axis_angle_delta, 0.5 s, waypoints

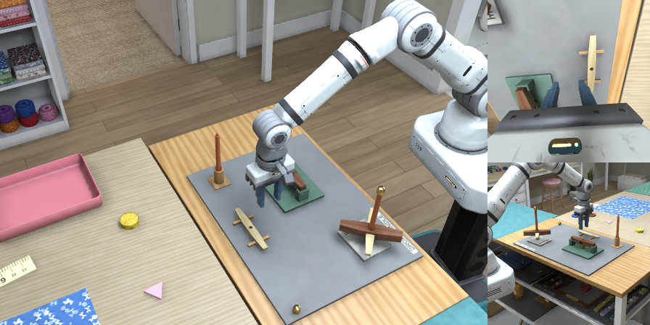R 688 52 993, -1 0 -100, 99 16 -1, 38. Base. Camera 1058 889 1953, -25 -69 -68, -94 34 0

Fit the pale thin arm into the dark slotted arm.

position: 5.0 5.2 -4.1; rotation: 0.39 -0.92 0.00 0.7
